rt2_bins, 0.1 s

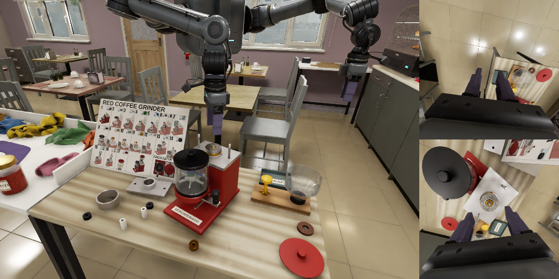R 500 -263 1036, 0 0 -100, -97 26 0, 68. L 619 241 1101, 0 0 -100, 71 -71 0, 34. Base. Camera 1089 -600 1344, -77 42 -47, 48 88 1

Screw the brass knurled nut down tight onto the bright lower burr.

0 128 128 128 128 128 128 69 128 128 128 128 128 128 164 128 128 129
